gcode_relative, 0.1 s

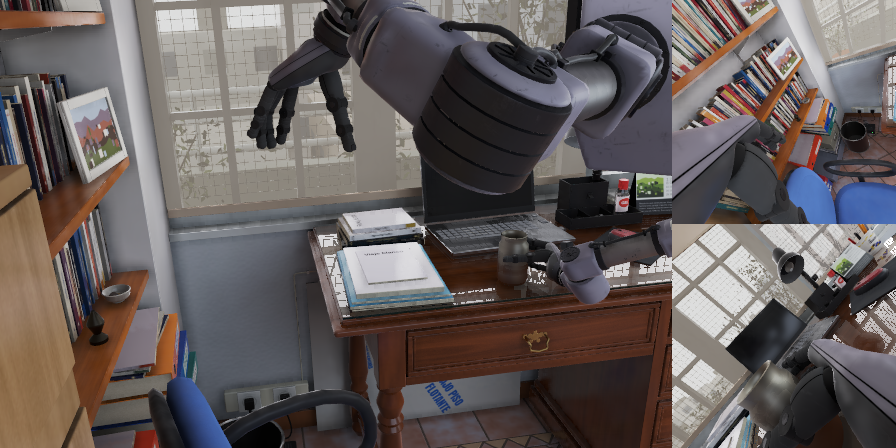R 283 -396 901, 100 -6 -7, -6 -100 1, 96, tips 15 -11 123, 26 104 125, 5 104 126, -16 104 122, -39 98 105. L 381 347 1328, 0 0 -100, -100 0 0, 96, tips 15 12 123, 26 -105 124, 5 -106 125, -16 -106 122, -40 -102 103. Base. Camera -61 1006 1490, 50 -80 -34, -86 -51 -5

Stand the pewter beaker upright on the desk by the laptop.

G4 P0
